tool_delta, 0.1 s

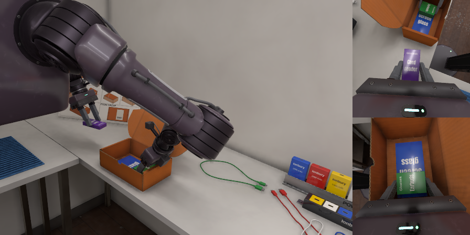R -64 556 886, -39 86 32, 63 0 78, 74. L -300 462 1062, 46 87 -20, -41 0 -91, 44. Base. Camera 1387, 3 37 93, 100 -8 0

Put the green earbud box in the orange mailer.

R500500501500500500510 L500500500500500500498
